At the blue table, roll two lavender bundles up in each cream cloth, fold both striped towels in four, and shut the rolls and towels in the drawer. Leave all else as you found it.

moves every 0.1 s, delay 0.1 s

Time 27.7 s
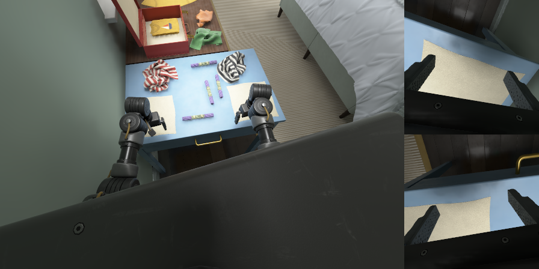C565 R556687360500600500404500471110e559635282 L437682340500600500404500471110e434629263 E483565

hold
B501500495
B504500481
R501500500 B508500463
L502500502 B512499448
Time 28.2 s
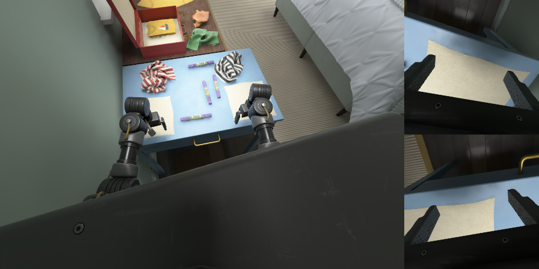C565 R556686360500600500404500471110e558635283 L437682341500600500404500471110e434629262 E483565

R502501501 B514499437
B515499435
R501500499 B514499438
B512499447
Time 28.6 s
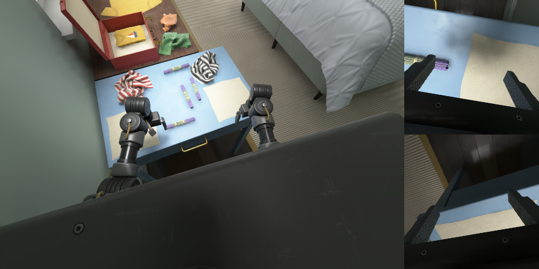C565 R556687359500600500404500471110e557635282 L437682340500600500404500471110e434629260 E483565

R499499499 B509500461
B505500479
R498499500 L498500499 B505500488
B514500479
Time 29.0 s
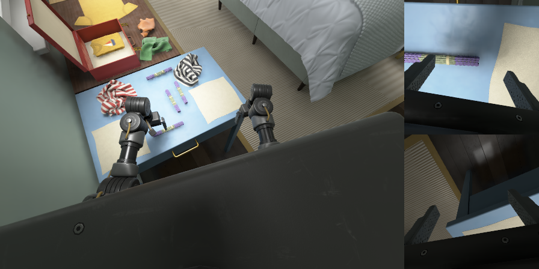C565 R556687360500600500404500471110e558635282 L437682340500600500404500471110e434629263 E483565

B527499461
R501502503 L501501503 B537498447
L502503506 B539498444
B534498451
